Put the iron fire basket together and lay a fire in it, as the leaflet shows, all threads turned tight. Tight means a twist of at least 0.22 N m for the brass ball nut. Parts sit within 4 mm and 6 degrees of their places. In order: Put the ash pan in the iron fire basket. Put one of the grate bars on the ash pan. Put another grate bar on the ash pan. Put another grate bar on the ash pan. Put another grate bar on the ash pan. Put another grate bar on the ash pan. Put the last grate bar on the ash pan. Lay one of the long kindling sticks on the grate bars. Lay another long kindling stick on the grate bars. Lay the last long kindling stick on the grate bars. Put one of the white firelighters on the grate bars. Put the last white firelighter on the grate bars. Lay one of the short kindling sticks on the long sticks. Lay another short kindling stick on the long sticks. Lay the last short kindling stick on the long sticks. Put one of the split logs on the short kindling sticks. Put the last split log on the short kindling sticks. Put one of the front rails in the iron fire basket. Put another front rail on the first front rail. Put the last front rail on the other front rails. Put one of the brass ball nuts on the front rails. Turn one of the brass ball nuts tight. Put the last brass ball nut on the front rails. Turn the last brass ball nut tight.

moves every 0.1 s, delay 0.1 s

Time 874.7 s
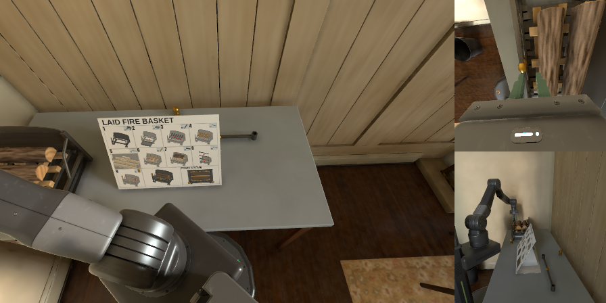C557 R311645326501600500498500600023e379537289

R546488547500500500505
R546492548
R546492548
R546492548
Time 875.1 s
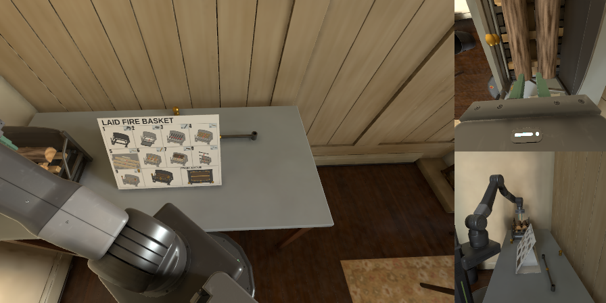C557 R330641347501600500498500600028e390531298

R547491547
R546492547
R546492547
R547492547500499500500
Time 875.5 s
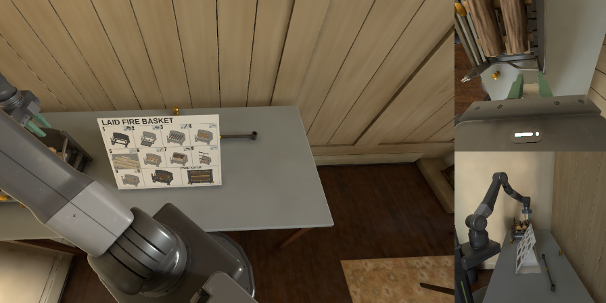C557 R350638367501600500498500600028e400528308

R547492546
R550495543
R553498539
R556501533
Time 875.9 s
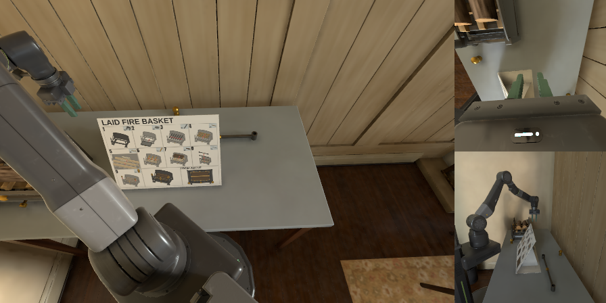C557 R371636386500600500497500600028e409527318

R559504527
R562508521
R563512515
R563515508
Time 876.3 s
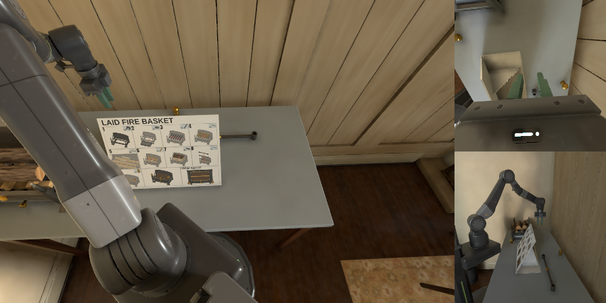C557 R397640396500600500497500600028e420526325

R563517503
R563518501
R563518500
R563518500
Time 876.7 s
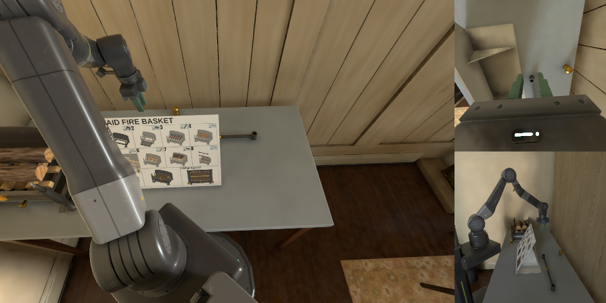C557 R424648397500600500497500600028e432526330

R563518500
R563519500500500500500
R564518500
R564518500
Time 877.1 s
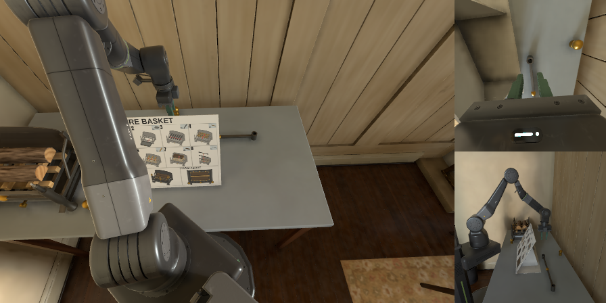C557 R452656398500600500497500600028e445529336

R563518500500499499500
R563518500
R563518500
R561518500
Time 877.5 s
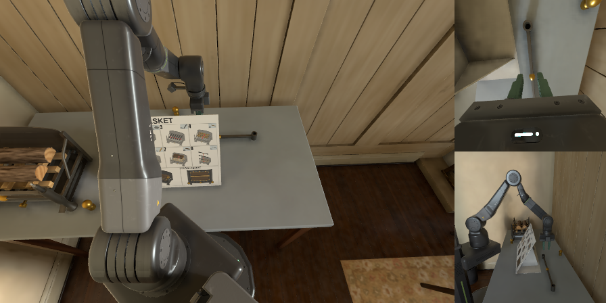C557 R479664399500600500496500600028e460534343

R557517500500500500500
R544512500
R529508500
R514503499
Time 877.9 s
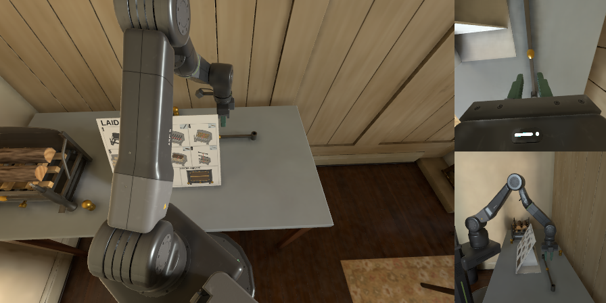C557 R498670399500600499496501600028e471540346

hold
hold
hold
hold
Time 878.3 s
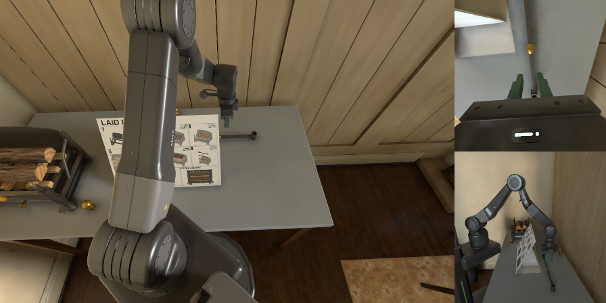C557 R500670399500600500496500600028e472540346

hold
R498500499
hold
hold
R499499499
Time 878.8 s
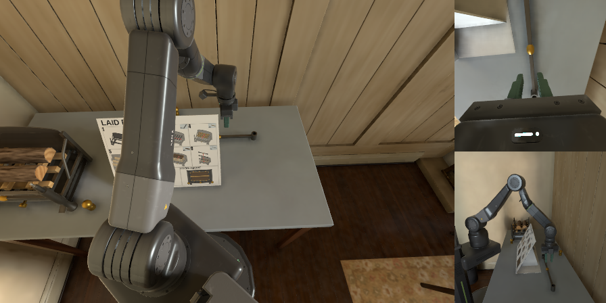C557 R499671399500600500496500600028e472540346

hold
R499501499
R500511500
R500524501
R501534501
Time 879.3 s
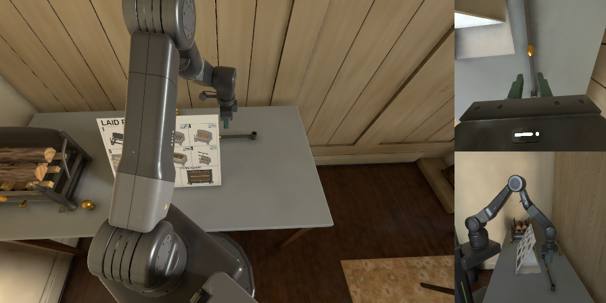C557 R499676399500600500496500600028e472544349

R500539501
R500536500
R500529500
R500523499
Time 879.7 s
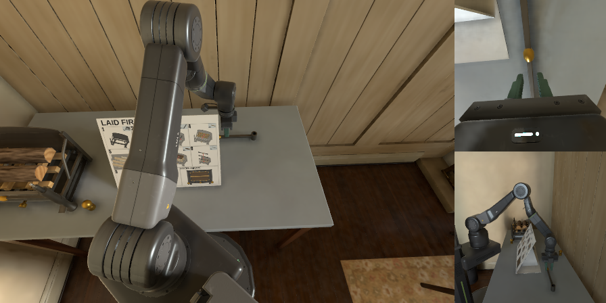C557 R499691400500600499496501600028e474555356

R500520499
R500512499
hold
hold
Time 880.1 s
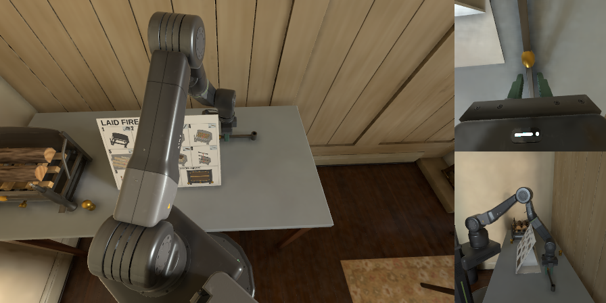C557 R499697400500600500496500600028e474559359

R499499499500500500472
hold
R500499499
hold
hold
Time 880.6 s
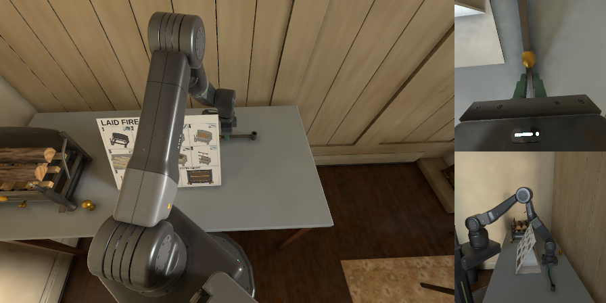C557 R499697400500600499496501600012e474559359

hold
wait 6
R500486499
R500471499
R495456499
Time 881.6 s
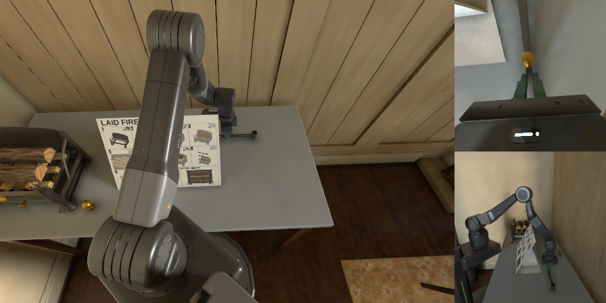C557 R499691399501600499496501600012e473555356

R489448499
R477447499
R465452499
R454459499
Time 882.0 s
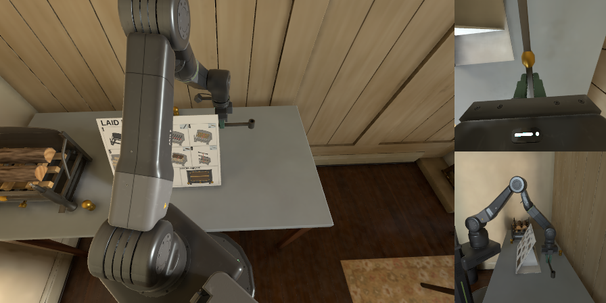C557 R490671399501600500496500600012e466540347

R448464499
R446467498
R445466499
R445466499500501501500
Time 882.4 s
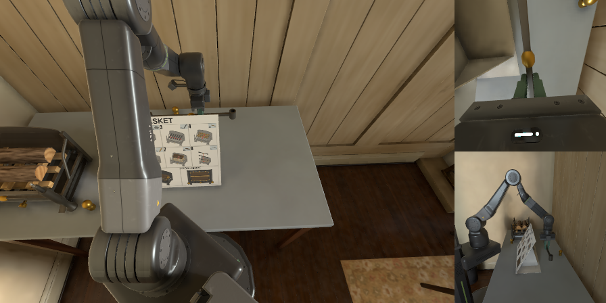C557 R467657399501600499496501600012e453530338

R445466499
R445467498
R445466498
R445466499
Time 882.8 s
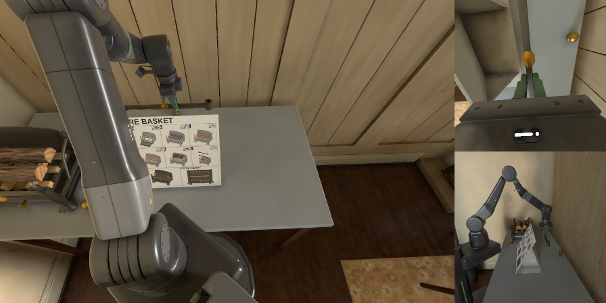C557 R444643399501600499497501600012e442523329

R445466499
R446466499
R446466499
R445467498
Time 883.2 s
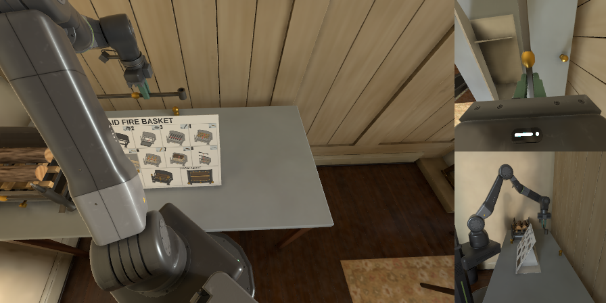C557 R421629399501600499497501600012e433520322

R444468496
R443471491
R443476485
R444483478
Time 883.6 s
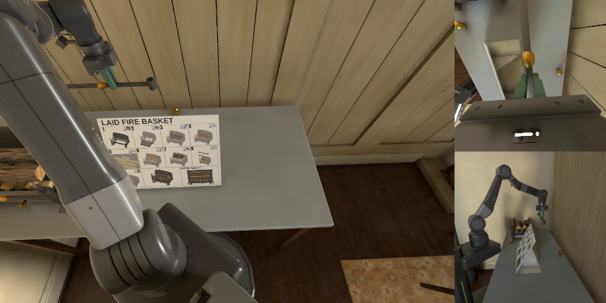C557 R396618395501600499497501600012e424520317

R445490472
R448497465
R452503460
R456509456500500501500
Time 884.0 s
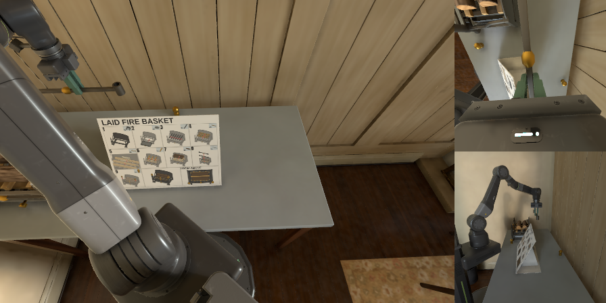C557 R374617381501600499497501600012e416519309

R459513454
R460514453
R461514453
R461515453
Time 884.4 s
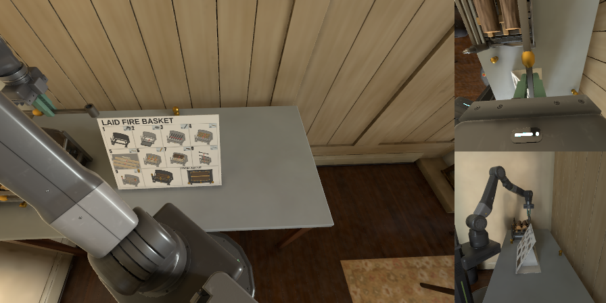C557 R356624362501600499498501600012e408519301

R460515453
R460515453500500501500
R461514454
R461514454
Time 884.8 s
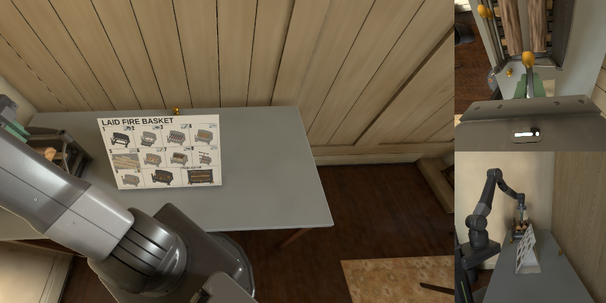C557 R339631342502600500498500600012e399522294

R461514454
R462514455
R465513458
R472509467
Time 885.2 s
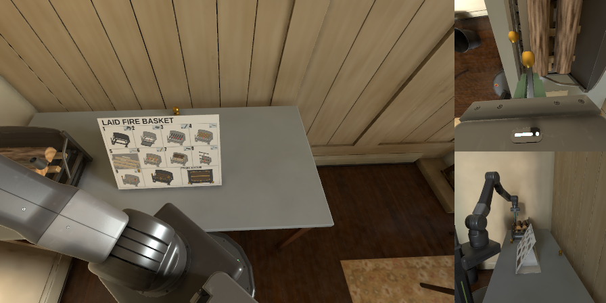C557 R322638323502600500498500600012e389528286

R482505478
R492501490
hold
hold
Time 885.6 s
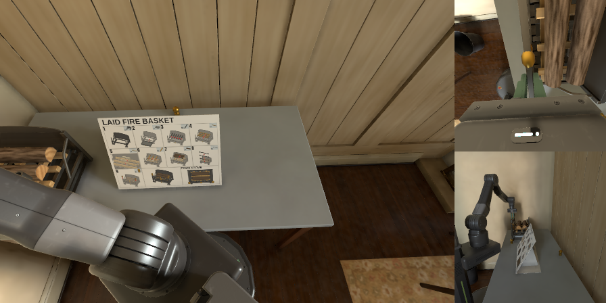C557 R317641317501600499498501600012e385530283

hold
hold
R501498500500500502500
R501502500
R501509499500500500500
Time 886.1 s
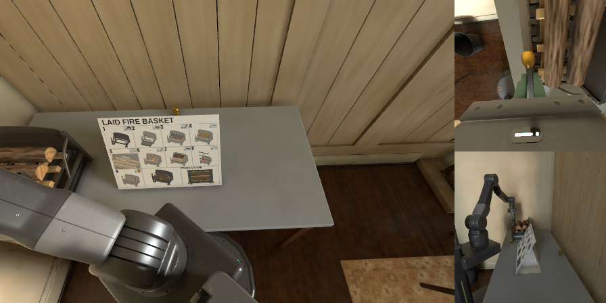C557 R317641317500600499498501600012e385530283

R501514498
R500515498
R501512499
R501510499
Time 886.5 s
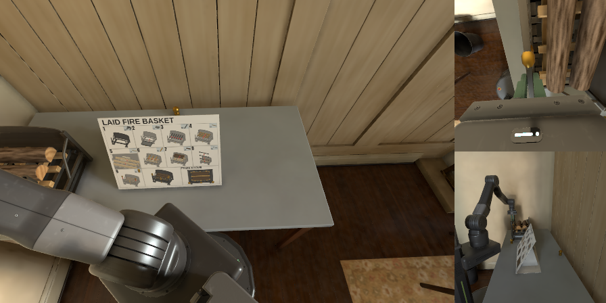C557 R317648316501600499498501600012e382533284

R501512500
R500518499
R500517500500500500500
R500513499
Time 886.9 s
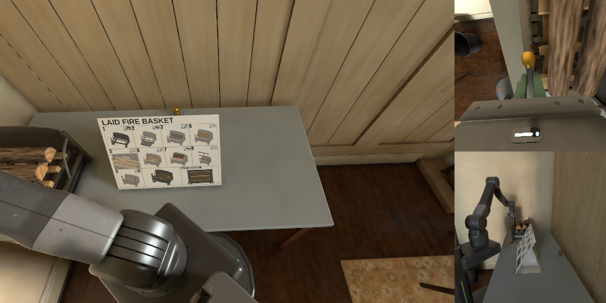C557 R317655316502600499498501600012e379536284

R499508499
R500504499
hold
hold
R500498500
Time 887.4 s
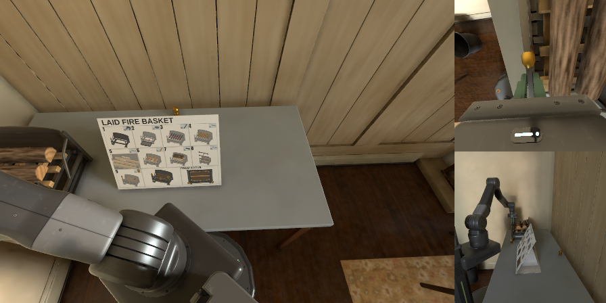C557 R317656316501600500498500600012e378537285

hold
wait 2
R501497500500500501500
hold
hold
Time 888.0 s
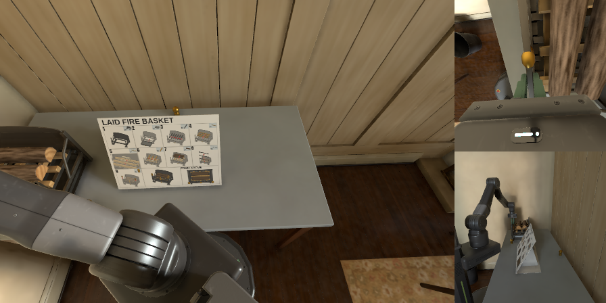C557 R317656316501600500498500600012e379537285

hold
R501499500500500500511
hold
hold
hold
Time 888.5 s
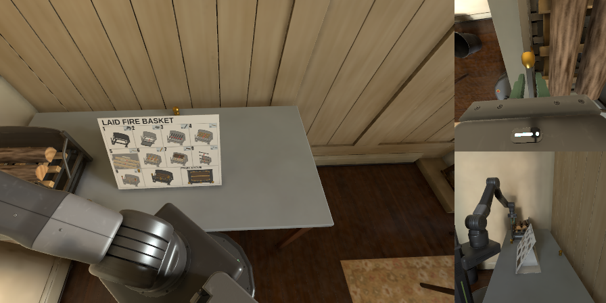C557 R317656316501600500498500600023e378537285

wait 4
R502500500
R503500500
hold
hold
R501497500
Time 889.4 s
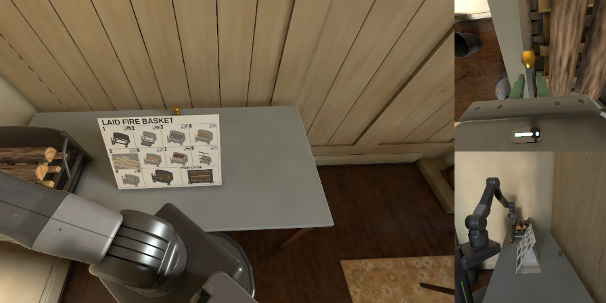C557 R317657316502600500498500600023e379537285

R500489500
R503481500
R520476500
R540476500
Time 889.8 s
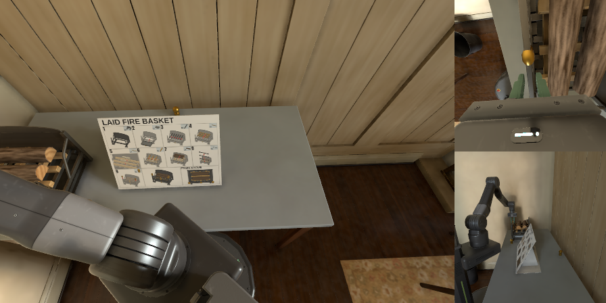C557 R319651316501600500498500600023e383532284

R555482501
R563490501500499501500
R566494500
R566496500500499500527
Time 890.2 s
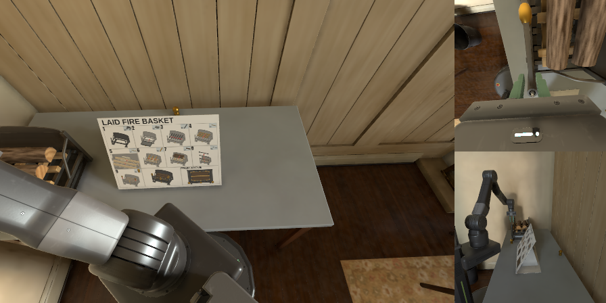C557 R342645317500600500497500600023e400519283

R562505500
R556517500499500500500
R536537499
R516555500500499500500
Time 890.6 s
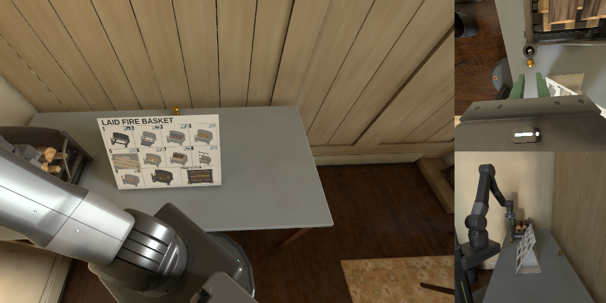C557 R366650317499600499497501600037e405516285

R503562500
R501558499
R501544499
R501529499
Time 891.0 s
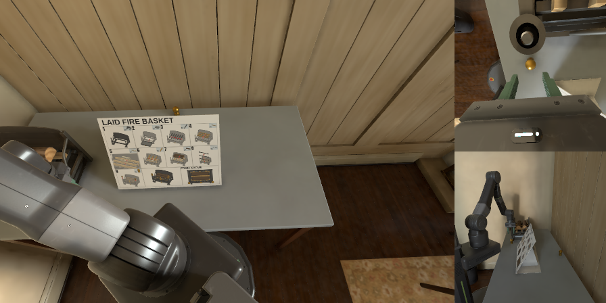C557 R369675316500600499496501600050e387531292

R501514500
hold
hold
hold
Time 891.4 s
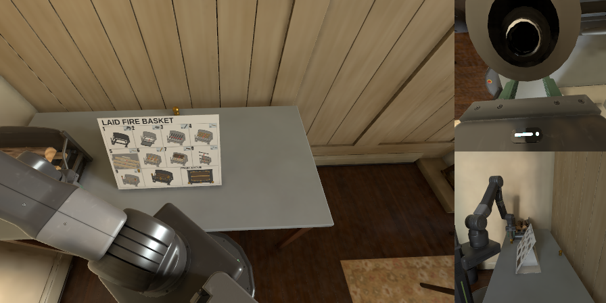C557 R369681317500600499496501600050e384534294

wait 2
R500499499
hold
R500499500
hold
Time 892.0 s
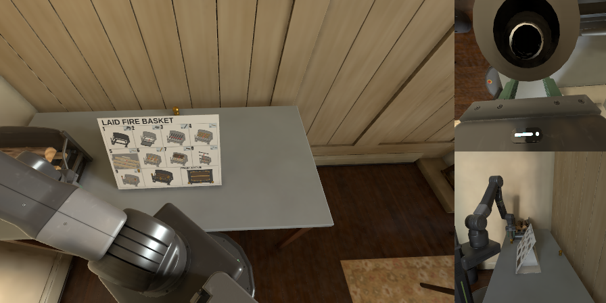C557 R368680316500600499496501600050e384533293

hold
R501500499
R501506500
R502516500
R502524501500501500500
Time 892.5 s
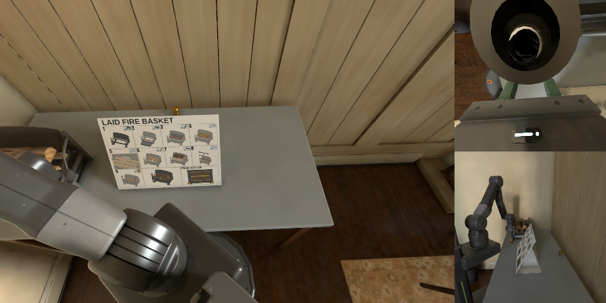C557 R368682317500600499496501600050e382536295

R502526500
R501524500
R501521499
R501514499
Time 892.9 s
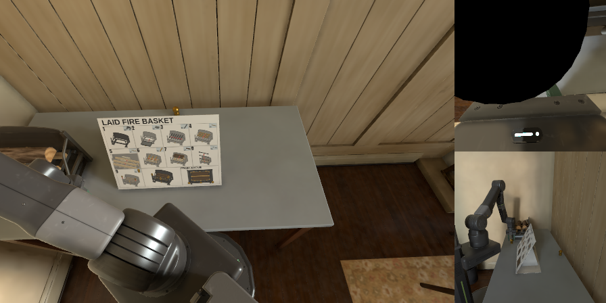C557 R369693317500600499497501600050e375545297

R500506500
hold
R501499500
R501499500501500500460
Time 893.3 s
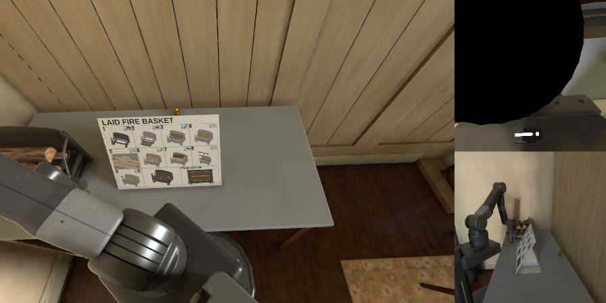C557 R368696317500600499497501600050e374547298

R501499500501500500460
R501499499500500500460
hold
R501500500500500500460
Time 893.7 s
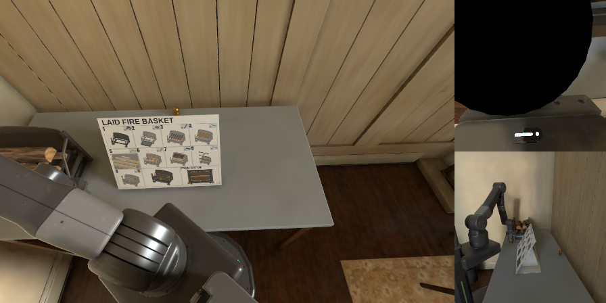C557 R369696317500600500497500600036e374547297

R501500500500500500490
R501500500500500500490
R501500500500500500490
hold
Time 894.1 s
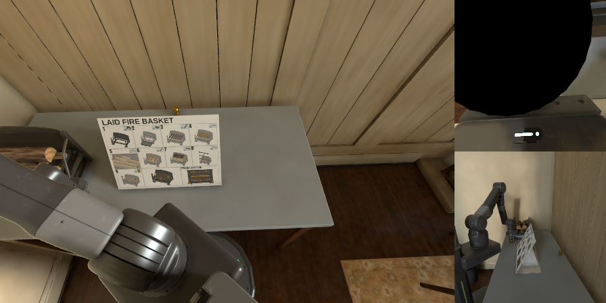C557 R369696317500600499497501600033e374547297

hold
hold
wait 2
R501487500
R501473500
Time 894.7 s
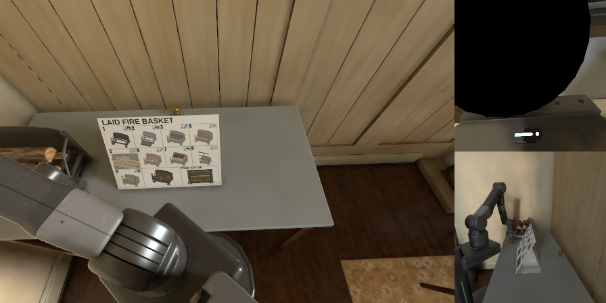C557 R369694317500600499497501600033e375545297

R500460500
R500452500
R500448500500498500500
R500448500500496500500
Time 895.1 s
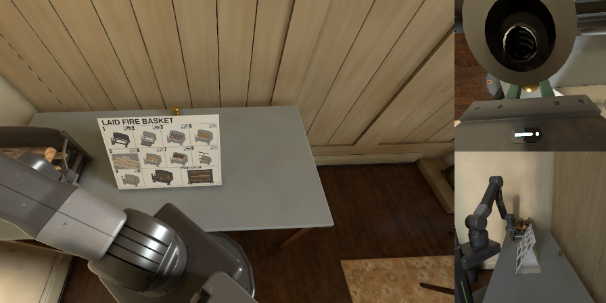C557 R368675317500600500496500600033e388529292

R499448500500492500500
R497447501500486500500
R494448501500478500500
R492452500500471500500
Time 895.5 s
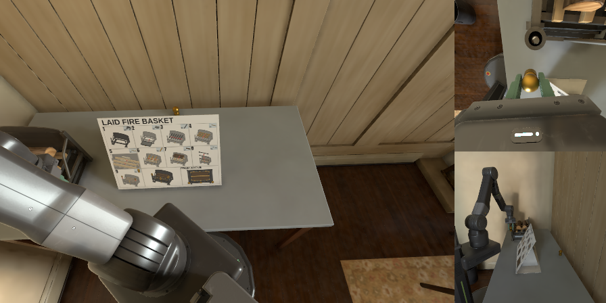C557 R367653317500600500475500597033e405516285

R492462500500466500500
R492472500500465500500
R491480500500465500500
R490485500500465500500
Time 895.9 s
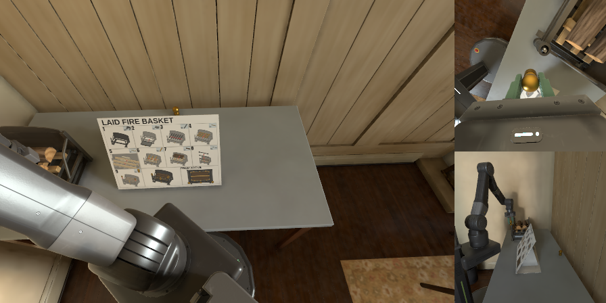C557 R363640317500600500431500572033e412512281

R490489500499464500500
R490492500499464500500
R489494500500465500500
R489497500500465500500
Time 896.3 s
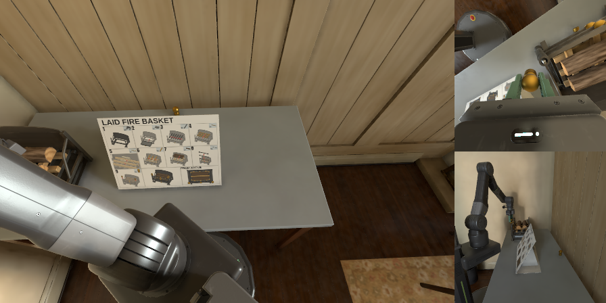C557 R358636317501600499404501527033e412512281

R488500500500464500500
R487502500500464501500
R487505500500466501500
R489506500500468500500
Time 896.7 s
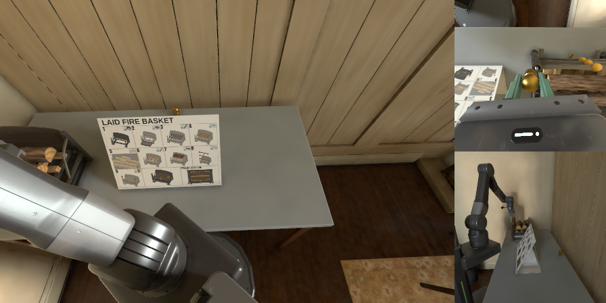C557 R352638317501600500403501475033e407514282

R491505501500475500500
R494504500500483500500
R498501500500491501500
R500499500
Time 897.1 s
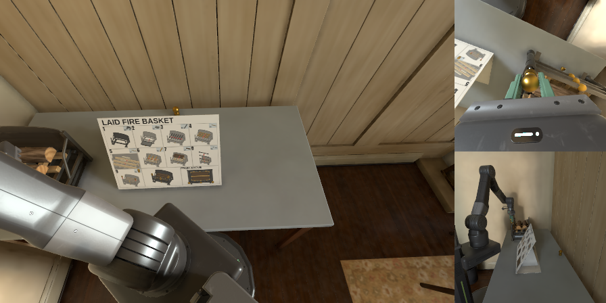C557 R349640317501600500414501449033e404516282

hold
hold
R502503499500486500500
R503507498500472500500
